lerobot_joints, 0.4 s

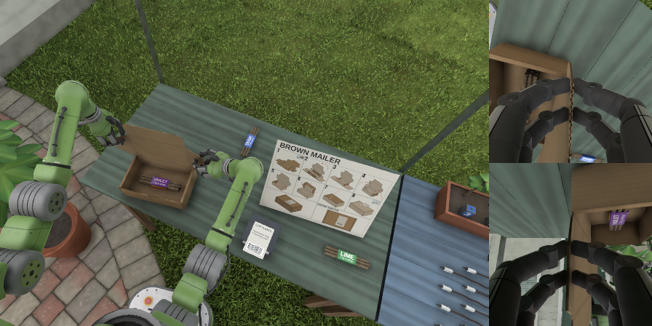R joints 10 11 44 46 90 -110 -135, 637 -91 158, 25 78 -57, -96 27 -5, 0, tips 18 -6 144, 18 6 144, -18 6 144, -18 -6 144. L joints 6 23 61 26 58 -134 -119, 639 223 194, 9 -14 -99, 96 27 5, 0, tips 18 7 144, 18 -6 143, -18 -6 144, -18 6 144. Torso joints 782. Base. Camera 175 -336 1079, 48 8 -88, 22 -97 3
{"right_j1.pos": 10.4, "right_j2.pos": 11.4, "right_j3.pos": 44.4, "right_j4.pos": 45.6, "right_j5.pos": 90.4, "right_j6.pos": -110.2, "right_j7.pos": -134.6, "right_grip.pos": 0, "right_thumb_x.pos": 18.4, "right_thumb_y.pos": -6.3, "right_thumb_z.pos": 144.0, "right_index_x.pos": 18.4, "right_index_y.pos": 5.9, "right_index_z.pos": 143.6, "right_middle_x.pos": -18.4, "right_middle_y.pos": 5.7, "right_middle_z.pos": 143.6, "right_ring_x.pos": -18.4, "right_ring_y.pos": -6.4, "right_ring_z.pos": 144.4, "left_j1.pos": 6.3, "left_j2.pos": 23.0, "left_j3.pos": 61.0, "left_j4.pos": 26.4, "left_j5.pos": 58.3, "left_j6.pos": -134.0, "left_j7.pos": -118.5, "left_grip.pos": 0, "left_thumb_x.pos": 18.4, "left_thumb_y.pos": 6.6, "left_thumb_z.pos": 144.0, "left_index_x.pos": 18.4, "left_index_y.pos": -5.6, "left_index_z.pos": 143.3, "left_middle_x.pos": -18.4, "left_middle_y.pos": -6.4, "left_middle_z.pos": 143.8, "left_ring_x.pos": -18.4, "left_ring_y.pos": 5.9, "left_ring_z.pos": 143.8, "t1.pos": 782.2, "forward.pos": 0.0, "left.pos": 0.0, "turn_left.pos": 0.0}

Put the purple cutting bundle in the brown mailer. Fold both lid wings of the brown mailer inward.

{"right_j1.pos": 6.3, "right_j2.pos": -12.4, "right_j3.pos": 52.5, "right_j4.pos": 67.3, "right_j5.pos": 72.5, "right_j6.pos": -87.8, "right_j7.pos": -123.1, "right_grip.pos": 0, "right_thumb_x.pos": 18.4, "right_thumb_y.pos": 16.8, "right_thumb_z.pos": 129.1, "right_index_x.pos": 18.4, "right_index_y.pos": -28.5, "right_index_z.pos": 118.9, "right_middle_x.pos": -18.4, "right_middle_y.pos": -29.2, "right_middle_z.pos": 117.4, "right_ring_x.pos": -18.4, "right_ring_y.pos": 30.3, "right_ring_z.pos": 117.5, "left_j1.pos": 5.2, "left_j2.pos": 13.3, "left_j3.pos": 71.0, "left_j4.pos": 27.3, "left_j5.pos": 55.0, "left_j6.pos": -131.0, "left_j7.pos": -97.1, "left_grip.pos": 0, "left_thumb_x.pos": 18.4, "left_thumb_y.pos": -17.8, "left_thumb_z.pos": 127.8, "left_index_x.pos": 18.4, "left_index_y.pos": 27.4, "left_index_z.pos": 119.4, "left_middle_x.pos": -18.4, "left_middle_y.pos": 28.7, "left_middle_z.pos": 117.5, "left_ring_x.pos": -18.4, "left_ring_y.pos": -29.5, "left_ring_z.pos": 117.4, "t1.pos": 782.4, "forward.pos": -0.1, "left.pos": 0.0, "turn_left.pos": 0.0}
